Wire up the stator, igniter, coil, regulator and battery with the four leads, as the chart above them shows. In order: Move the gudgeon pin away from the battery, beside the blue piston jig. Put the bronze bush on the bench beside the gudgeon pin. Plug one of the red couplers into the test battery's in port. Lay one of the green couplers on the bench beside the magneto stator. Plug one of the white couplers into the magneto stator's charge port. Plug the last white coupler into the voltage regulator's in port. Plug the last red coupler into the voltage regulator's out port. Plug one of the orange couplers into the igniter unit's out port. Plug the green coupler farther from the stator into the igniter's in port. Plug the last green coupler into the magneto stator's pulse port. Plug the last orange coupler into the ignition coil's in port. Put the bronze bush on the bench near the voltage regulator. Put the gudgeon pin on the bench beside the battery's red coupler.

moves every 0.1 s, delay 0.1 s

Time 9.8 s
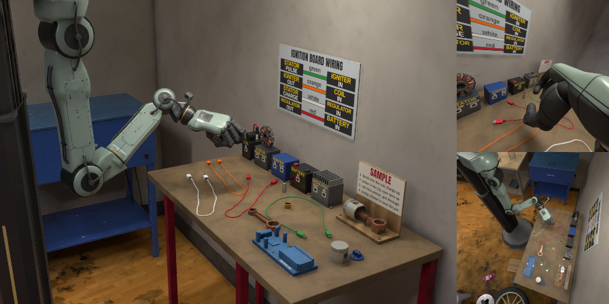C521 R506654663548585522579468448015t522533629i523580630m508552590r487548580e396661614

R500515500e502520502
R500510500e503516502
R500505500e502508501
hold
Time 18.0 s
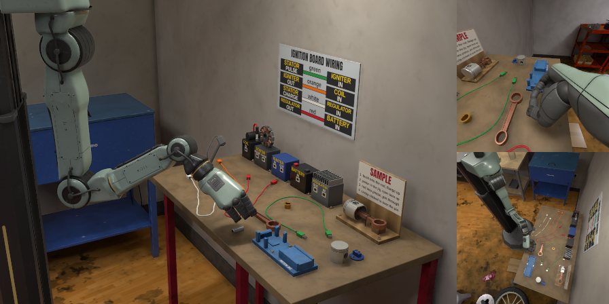C521 R517674592554581523540500408000t522547628i525562630m508553582r486550574e394667614

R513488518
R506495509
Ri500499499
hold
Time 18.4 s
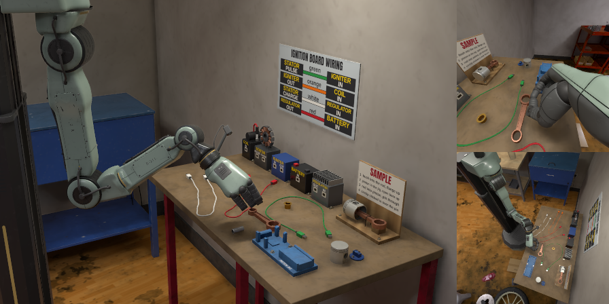C521 R521671597554581523540500408000t522547628i525562630m508553582r486550574e399667614

hold
R496502497499499501500t501500500i500501500m500500501
R490503492498498503500t500494501i499508501m500500503r500499503
R480505485497497504500t500488502i498514500m500500506r500499505
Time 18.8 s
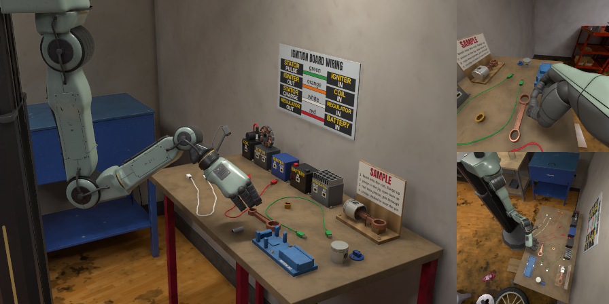C521 R519672595552582523541500409000t522546628i525565630m508553583r486549574e397667614

R471507478496496505500t500488500i498515500m499500506r500499506
R470511478496495507500t500492500
R475515482495494507500m500500502
R482517487495495506500i500501500
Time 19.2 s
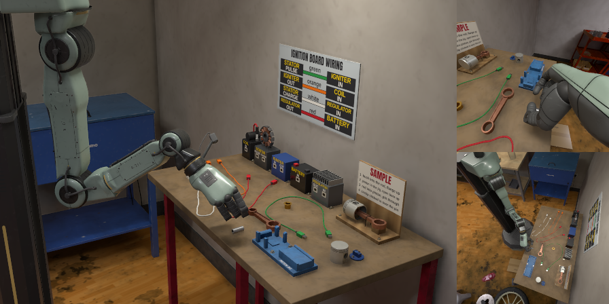C521 R506677586542588521548498412013t522534629i523579631m508553589r487548580e389667616

R489516493497497504500
R496510497498499502500
R499504499i500499500
R500501500500500501500
